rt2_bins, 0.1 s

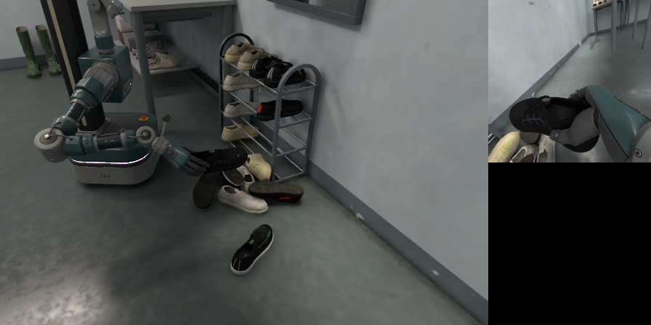R 500 -404 329, 68 40 -61, 54 -84 6, 67, tips 27 6 125, 22 90 128, 2 87 126, -17 84 124, -33 78 111. Base. Camera 678 -1459 1057, 0 82 -57, 100 2 2

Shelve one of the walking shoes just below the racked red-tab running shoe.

0 130 146 133 128 126 129 116 128 128 128 128 128 128 128 128 128 128 128 128 128 128 128 128 128 128
